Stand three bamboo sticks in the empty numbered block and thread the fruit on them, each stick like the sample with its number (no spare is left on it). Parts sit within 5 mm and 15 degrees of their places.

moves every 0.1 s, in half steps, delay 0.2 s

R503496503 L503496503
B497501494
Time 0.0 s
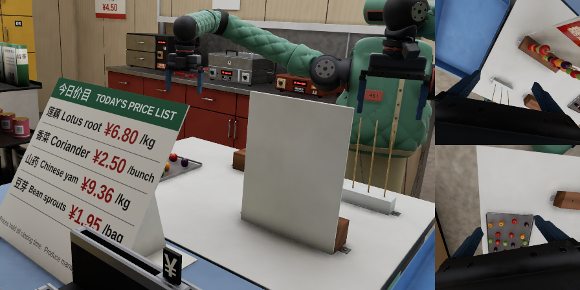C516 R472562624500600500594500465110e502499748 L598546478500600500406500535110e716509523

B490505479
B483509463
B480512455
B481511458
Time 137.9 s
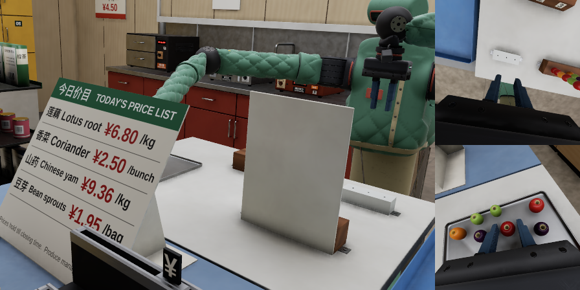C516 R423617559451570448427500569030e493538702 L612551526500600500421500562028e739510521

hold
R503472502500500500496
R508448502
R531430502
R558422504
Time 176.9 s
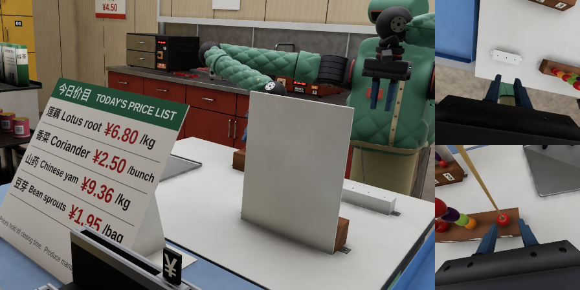C516 R531597600461571441416500555045e496536743 L612551526500600500422500562028e738510521

R396484494500504500500
R398490472500504500500
R405494457
R410498448499502502500e487478455
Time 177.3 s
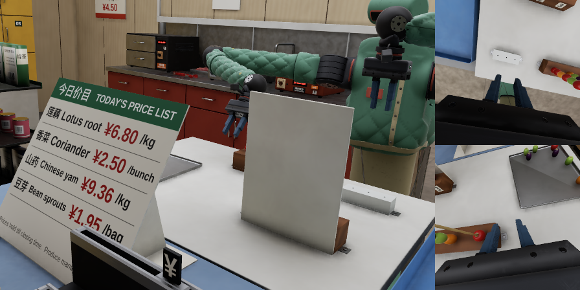C516 R509593599460571442418500557036e499539752 L612551526500600500421500562028e739510521

R413500443499504502500e485470440
R413500439
R414504437499504502500
R417506436
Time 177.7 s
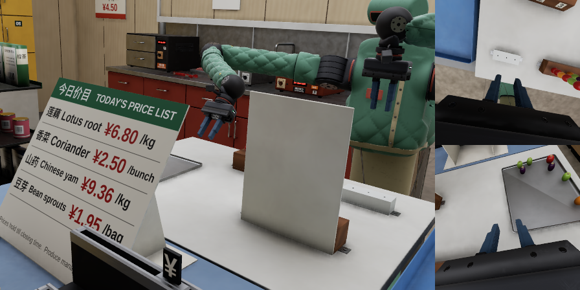C516 R489594587459571443419500559036e496535742 L612551526500600500421500562028e738511521

R416508434
R418510435500502500500e489478409
R420510436e491480406
R419512437499502502500e493488410
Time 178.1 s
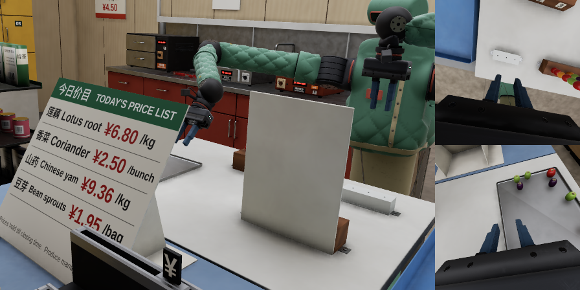C516 R472597574458571443420500560036e494532732 L612551526500600500421500562028e738511521

R418516442499504502500e495496406
R414514442e498498406
R420516447e500504407
R424516455499502502500e502506410
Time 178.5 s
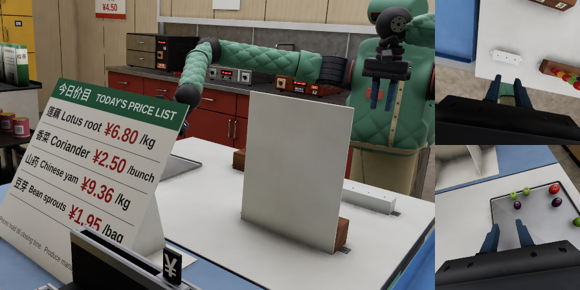C516 R453601560457571444421500561036e493529715 L612551526500600500421500562028e739510521

R444514469e504508428
R461510479e503514441
R477508491
R492506498
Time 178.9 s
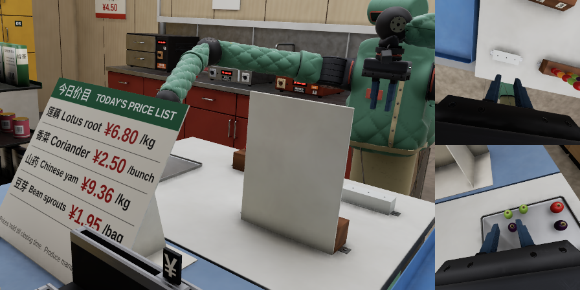C516 R436605550456571445422500562036e494529699 L612551526500600500421500562028e739510521

hold
R503498499
hold
hold
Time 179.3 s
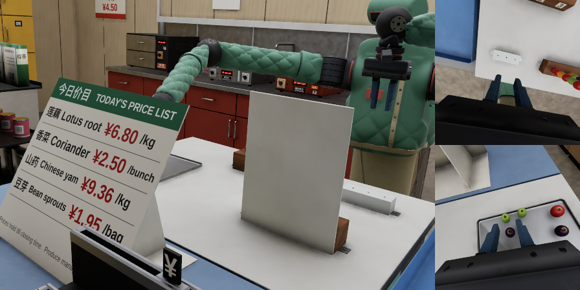C516 R434607550456570444422500562036e494530698 L612551526500600500421500562028e739510521

hold
R503514502
R503532502
R503540502
R503534502
